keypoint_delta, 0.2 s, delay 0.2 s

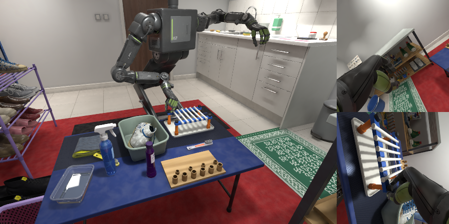R 3 519 1004, -29 87 -40, 81 1 -58, 11, tips 15 28 124, 15 64 125, 6 44 65, -10 42 58, -21 41 53. L 584 129 1189, 11 92 -37, -24 39 89, 30, tips 15 -24 124, 21 -69 126, 4 -70 125, -13 -71 121, -27 -72 110. Base. Camera 631, 0 47 88, 100 0 0

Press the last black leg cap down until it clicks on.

R500497500496500503504500497t500497500i500505500m500499505r500498506l500499504 L500500500499502504501498496t500500500i500500500m500500500l500500500 B500500500
